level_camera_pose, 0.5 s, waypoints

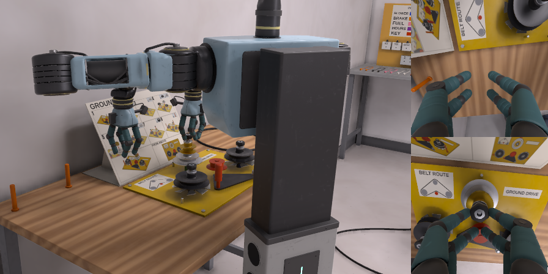R -37 462 1474, -1 100 0, 49 0 87, 26, tips 18 -21 131, 19 22 131, -19 10 128, -19 -9 128. L -237 441 1251, 0 100 0, 74 0 -67, 28, tips 19 22 131, 19 -22 131, -19 -22 131, -19 21 131. Base. Camera 608, 1 30 95, 100 -2 0
R491616619499600500549500587026t500500500i500500500m500500500r500500500 L441610563500600500574500433028t500500500i500500500m500500500r500500500 B500500500

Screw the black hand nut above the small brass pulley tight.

R488616616500600500592500539031t500497500i500504500m500503500r500497500 Li500500501m500500501
